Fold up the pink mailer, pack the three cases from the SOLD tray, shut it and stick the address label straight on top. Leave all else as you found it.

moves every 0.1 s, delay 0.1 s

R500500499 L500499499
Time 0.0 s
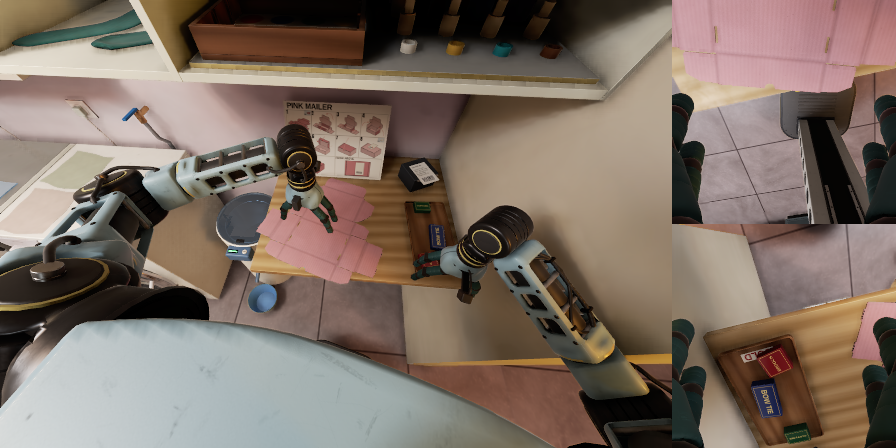C558 R567634292500600500405500532112t519434631i519566631m481566631r481434631e604601228 L484625331500600500595500468112t519566631i519434631m481434631r481566631e412577305 E519557

R496503499501499501500
R483515500504497504500e490510494
R461533499508494508500e477522484
R438548498513492512500e463532472
R424552494517491514500e455535463
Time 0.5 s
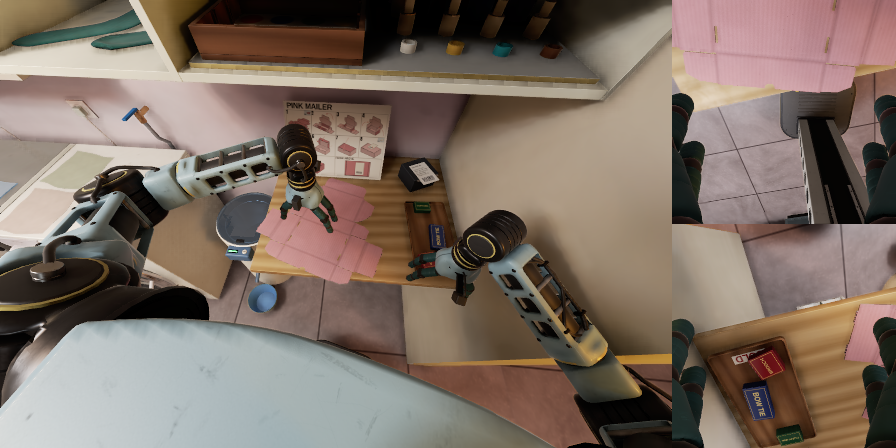C558 R563637292497600503405496530112t519434631i519566631m481566631r481434631e601603226 L484625331500600500595500468112t519566631i519434631m481434631r481566631e412577305 E519557

R426544492517492513500e456530462
R444529492514494510500e466520469
R467515494
R485506497
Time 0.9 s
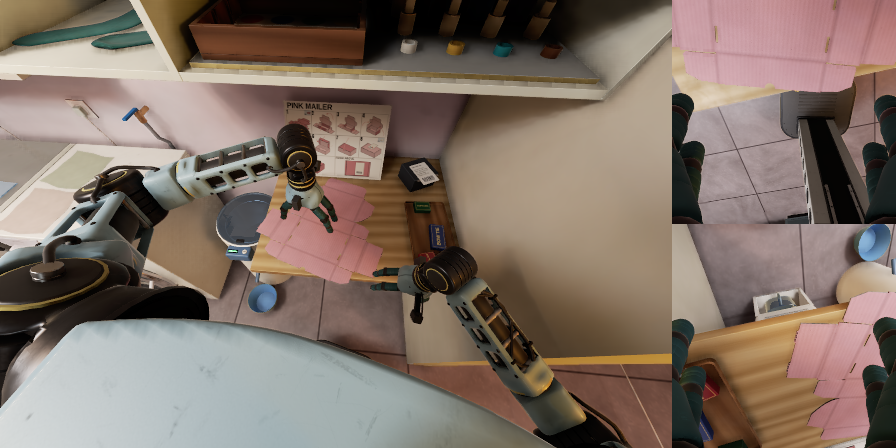C558 R542652291483597517404480520112t519434631i519566631m481566631r481434631e589612217 L484625331500600500595500467112t519566631i519434631m481434631r481566631e413577305 E519557

L501500499
hold
hold
hold
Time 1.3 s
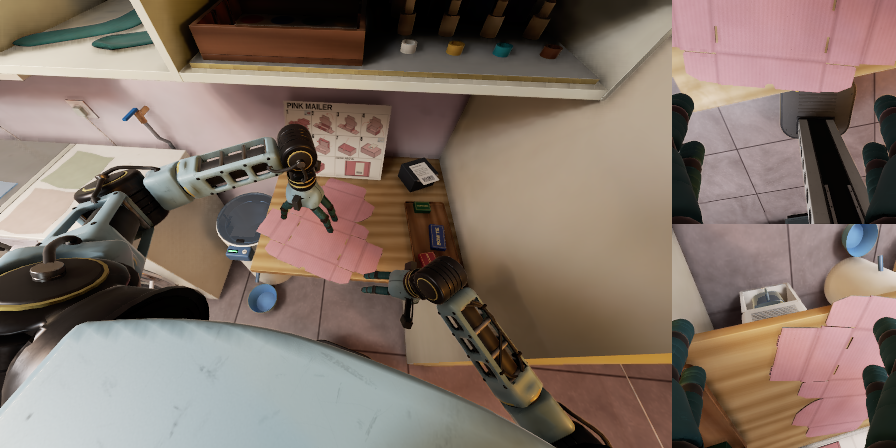C558 R538653291481596521404477518112t519434631i519566631m481566631r481434631e587614214 L484625331500600500595500468112t519566631i519434631m481434631r481566631e413577305 E519557

hold
hold
R500499498
hold
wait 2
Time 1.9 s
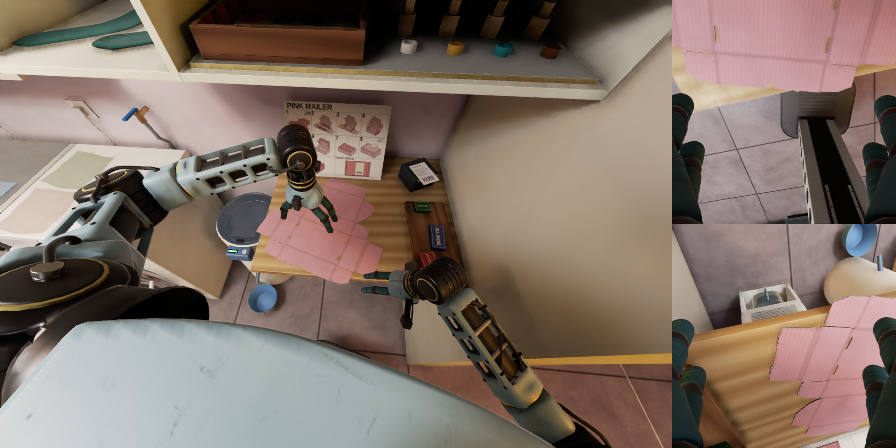C558 R538653291480596521404477518112t519434631i519566631m481566631r481434631e587613214 L484625331500600500595500468112t519566631i519434631m481434631r481566631e413577305 E519557

R500500500501500500500
R501501510504501497500e500500508
R501504529510504491500e501499523
R501505552517506485500e501496540
R502503567524507480500e502492551
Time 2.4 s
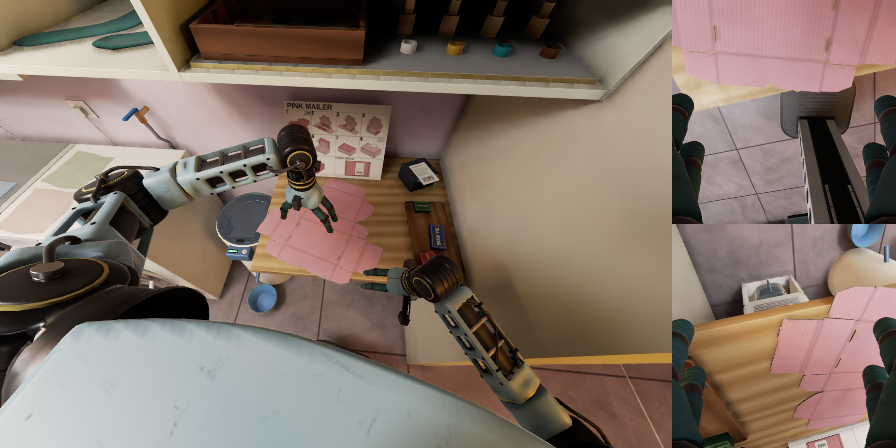C558 R538654294483596524404479518112t519434631i519566631m481566631r481434631e587613216 L484625331500600500595500467112t519566631i519434631m481434631r481566631e413577306 E519557

R503499566525506481500e502490548
R502496548520503486500e502491535
R502496527
hold
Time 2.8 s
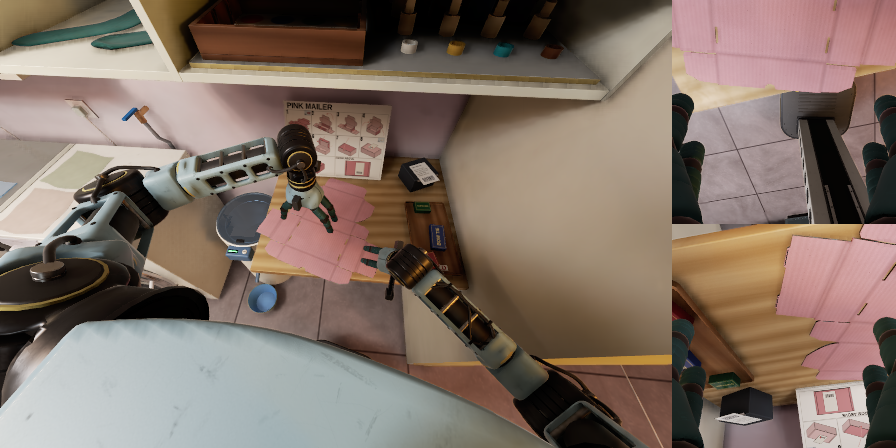C558 R540654314505588547402494521112t519434631i519566631m481566631r481434631e587611229 L484625331500600500595500467112t519566631i519434631m481434631r481566631e413577305 E519557

R501498502503500499500
hold
hold
hold
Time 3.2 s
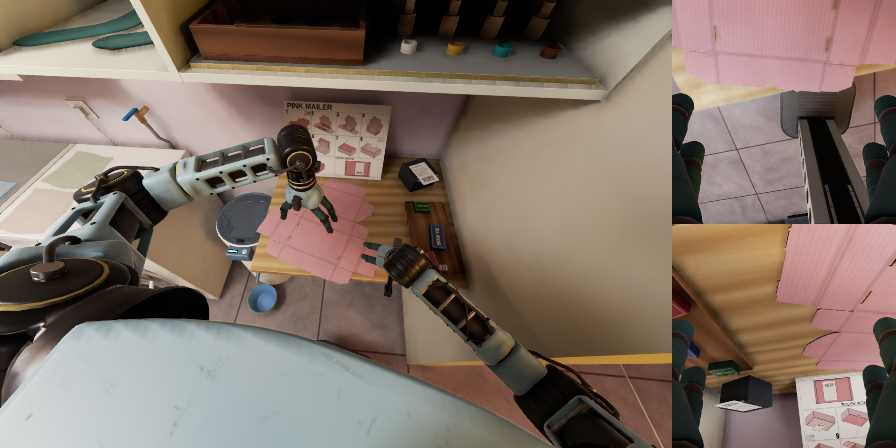C558 R540654316506586550402495521112t519434631i519566631m481566631r481434631e588611232 L484625331500600500595500467112t519566631i519434631m481434631r481566631e412577305 E519557

L501501499499499499500
L506506494496495495500
L517514488488486487500
L531523481477472478500e496513490
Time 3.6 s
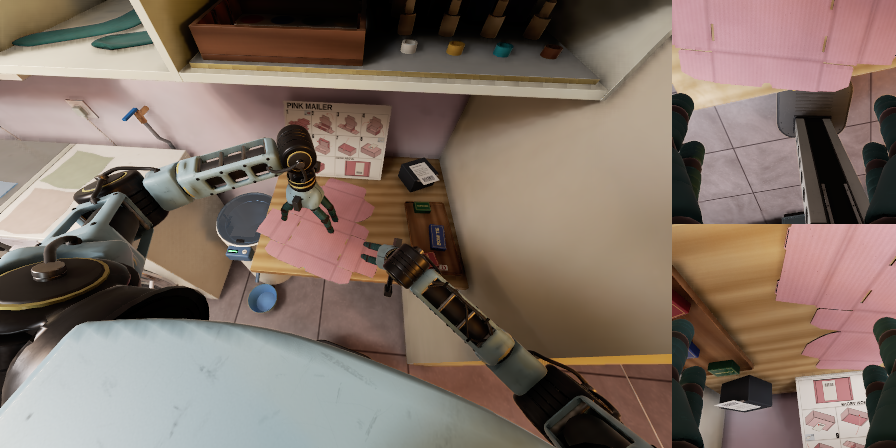C558 R540654316506586550402495521112t519434631i519566631m481566631r481434631e588611231 L485626330502600498595497470112t519566631i519434631m481434631r481566631e412577305 E519557

L544528478466455468500e494518485
L552526486455437462500e490521480
L551522504447421460500e488524474
L539519530441409462500e486524470
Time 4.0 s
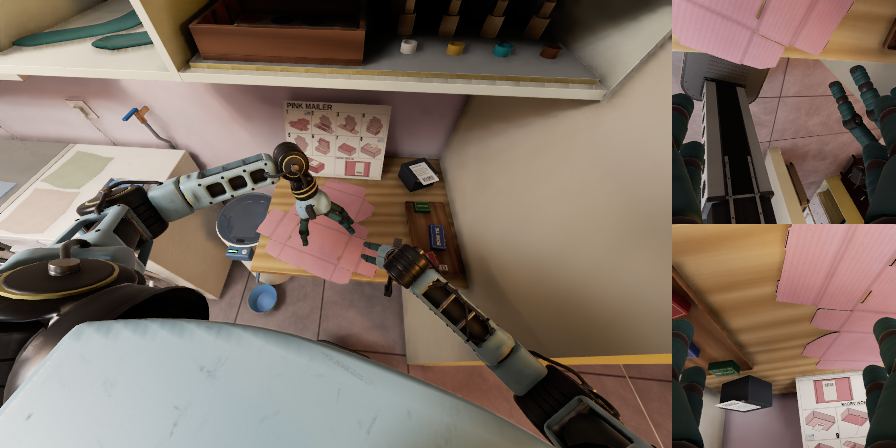C558 R540654316506586550402495521112t519434631i519566631m481566631r481434631e587610231 L499634324540588473591465521112t519566631i519434631m481434631r481566631e411582301 E519557

L516522555439404466500e486522468
L490529572442405472500e486519469
L467535575450415478500e487515472
L458536564461431484500
